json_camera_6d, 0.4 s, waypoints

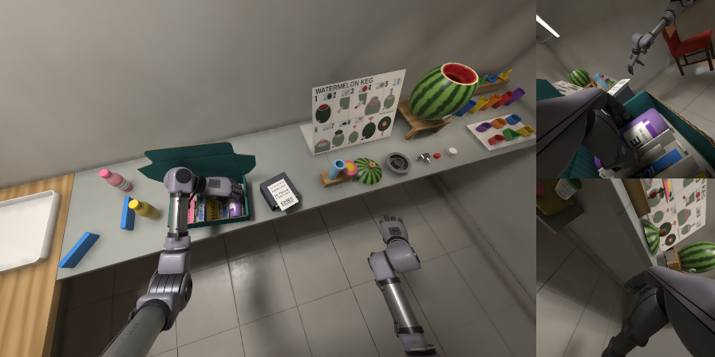R 490 233 780, 49 42 76, 2 -88 48, 96, tips 15 -12 123, 26 105 124, 5 106 125, -16 106 122, -40 102 103. L -145 87 764, 28 46 84, -96 19 21, 53, tips 14 -13 125, 23 -80 126, 5 -82 126, -14 -80 122, -34 -76 110. Base. Camera 1543, 0 -44 -90
{"right": {"position": [0.490, 0.233, 0.780], "rotation": [-0.874, 0.218, 0.435, 0.018, -0.879, 0.477], "gripper": 0.096, "thumb": [0.015, -0.012, 0.123], "index": [0.026, 0.105, 0.124], "middle": [0.005, 0.106, 0.125], "ring": [-0.016, 0.106, 0.122], "little": [-0.040, 0.102, 0.103]}, "left": {"position": [-0.145, 0.087, 0.764], "rotation": [0.062, 0.868, -0.493, -0.959, 0.189, 0.213], "gripper": 0.053, "thumb": [0.014, -0.013, 0.125], "index": [0.023, -0.080, 0.126], "middle": [0.005, -0.082, 0.126], "ring": [-0.014, -0.080, 0.122], "little": [-0.034, -0.076, 0.110]}, "base": [0.000, 0.000, 0.000]}

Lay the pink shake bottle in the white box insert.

{"right": {"position": [0.490, 0.233, 0.780], "rotation": [-0.874, 0.218, 0.435, 0.018, -0.879, 0.477], "gripper": 0.096, "thumb": [0.015, -0.012, 0.123], "index": [0.026, 0.105, 0.124], "middle": [0.005, 0.106, 0.125], "ring": [-0.016, 0.106, 0.122], "little": [-0.040, 0.102, 0.103]}, "left": {"position": [-0.160, 0.066, 0.713], "rotation": [0.025, 0.934, -0.357, -0.963, 0.118, 0.242], "gripper": 0.071, "thumb": [0.015, -0.002, 0.125], "index": [0.025, -0.091, 0.126], "middle": [0.005, -0.092, 0.126], "ring": [-0.015, -0.091, 0.122], "little": [-0.037, -0.090, 0.109]}, "base": [0.000, 0.000, 0.000]}
